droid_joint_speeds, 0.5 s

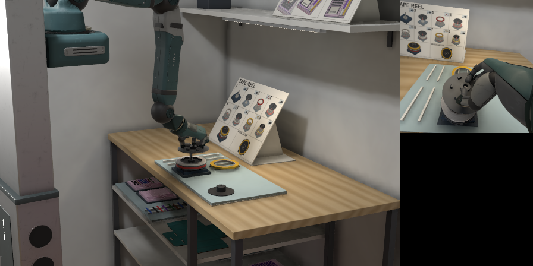R joints -11 87 101 -57 49, 545 133 103, 25 51 -82, 90 -43 1, 10, tips 18 29 107, 19 63 108, 6 45 63. Torso joints 937. Camera -561 -1610 675, 53 81 -24, 84 -54 0

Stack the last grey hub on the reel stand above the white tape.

[-0.03, 0.05, -0.06, 0.02, 0.00, 1.00, 0.000, 0.000, 0.000, 0.000, 0.000, 0.000, 0.000, 0.000, 0.000, 0.000]
